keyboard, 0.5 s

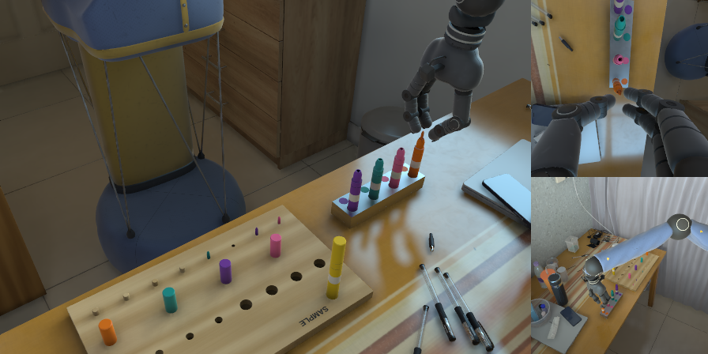R 313 540 806, -8 99 7, -57 -10 82, 11, tips 0 -18 177, 15 16 178, -15 16 178. Base. Camera 686, 0 64 77, 100 0 0

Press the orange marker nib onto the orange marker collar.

> a1 s2 i1 j3
